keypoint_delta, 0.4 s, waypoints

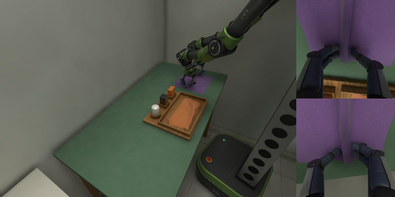R 377 669 1177, -5 100 3, -83 -6 55, 27, tips 0 -22 145, 12 22 147, -12 22 146. L 266 669 1008, -6 100 4, 84 7 -54, 25, tips 0 20 145, 12 -22 147, -12 -22 146. Base. Camera 1467, -3 61 79, 100 5 0

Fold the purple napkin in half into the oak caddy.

R502501500490499506509501493t500506500i500492499m500495500 L500500499494498505511500494t500495500i500507500m500505501 B500500500
